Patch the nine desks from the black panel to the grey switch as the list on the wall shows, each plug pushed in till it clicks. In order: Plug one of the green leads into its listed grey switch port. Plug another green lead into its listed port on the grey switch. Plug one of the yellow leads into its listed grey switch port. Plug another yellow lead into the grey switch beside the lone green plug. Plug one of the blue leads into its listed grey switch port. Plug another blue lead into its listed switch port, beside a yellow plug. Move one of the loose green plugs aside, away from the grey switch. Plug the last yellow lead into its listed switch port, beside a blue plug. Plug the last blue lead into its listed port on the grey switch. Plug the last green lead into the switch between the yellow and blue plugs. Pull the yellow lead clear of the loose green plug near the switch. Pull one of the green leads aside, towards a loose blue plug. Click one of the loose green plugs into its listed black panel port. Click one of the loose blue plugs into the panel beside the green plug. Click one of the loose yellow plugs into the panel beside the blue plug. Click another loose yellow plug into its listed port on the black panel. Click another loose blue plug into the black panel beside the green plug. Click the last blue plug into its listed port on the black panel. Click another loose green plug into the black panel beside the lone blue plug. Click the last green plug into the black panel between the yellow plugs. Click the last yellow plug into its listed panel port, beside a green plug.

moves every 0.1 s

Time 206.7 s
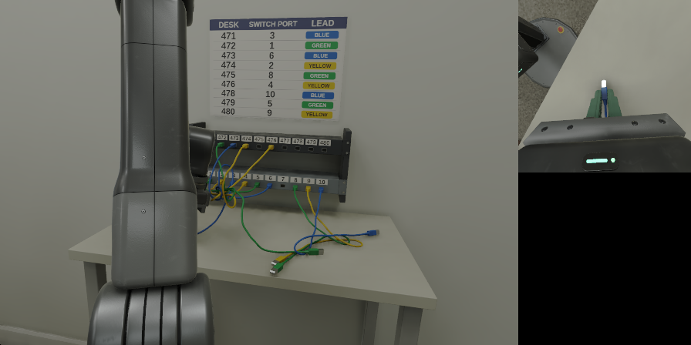C512 R457582430483598491454500589010e466462366

hold
hold
R500496499
R500490499501500499500
R499482499501501498500
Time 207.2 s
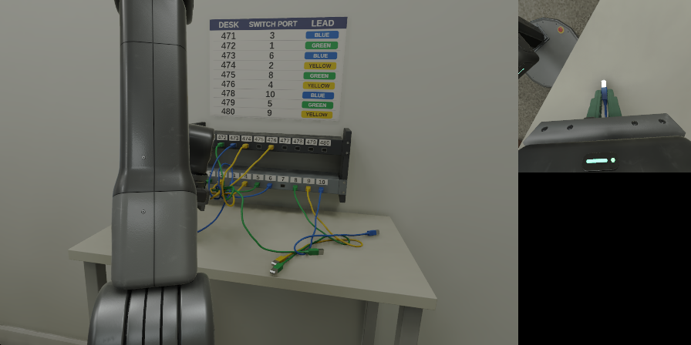C512 R456580430484598492454500589010e466461364

R498475499501503499500
R496470501503509501500
R493467504504515503500
R490467508506523505500
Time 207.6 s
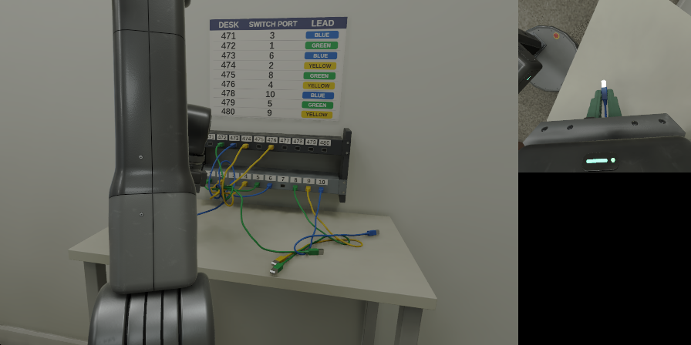C512 R454568430482598498466496594010e468458355

R489469512508530507500
R490471514511534508500
R492473516514534507500
R495479514513527504500
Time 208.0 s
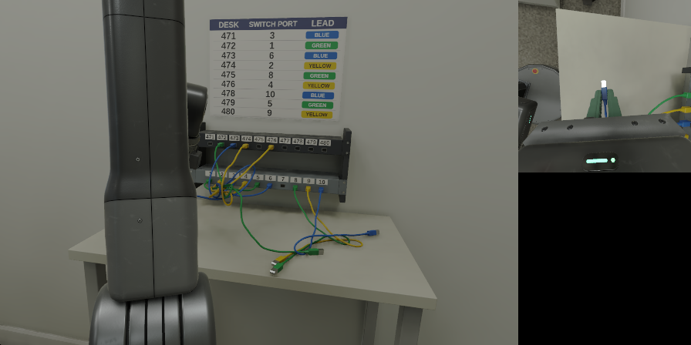C512 R450555437478594524515479597010e470455341

R497485512511520501500
R499489512511517499500
R500490511511516498500
R501490511511515497500
